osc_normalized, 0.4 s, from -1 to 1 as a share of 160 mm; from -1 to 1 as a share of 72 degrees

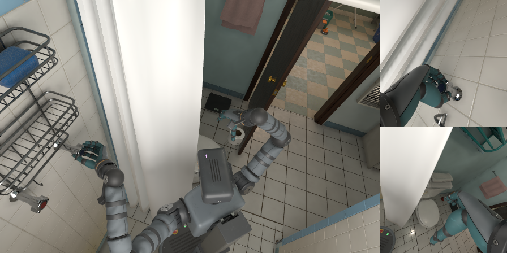R 261 -164 1316, 0 0 -100, 100 0 0, 96, tips 15 -12 123, 21 106 124, 4 106 125, -13 107 122, -28 104 102. L 372 429 1316, 71 70 -1, -53 54 66, 26, tips 18 -29 123, 21 -68 125, 4 -72 125, -14 -74 121, -28 -67 109. Camera -162 347 2107, 49 -36 -79, -45 -88 13

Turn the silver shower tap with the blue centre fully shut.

[0.004, 0.000, 0.001, 0.000, 0.000, 0.000, -1.00, 0.000, 0.000, 0.000, 0.000, 0.000, 0.000, 0.000, 0.000, 0.000, 0.000, 0.000, 0.000, 0.000, 0.000, 0.000, 0.000, 0.000, 0.018, 0.325, 0.324, -0.001, 0.77, -0.008, 0.001, 0.000, 0.000, 0.000, 0.000, 0.000, 0.000, 0.000, 0.000, 0.000, 0.000, 0.000, 0.000, 0.000]
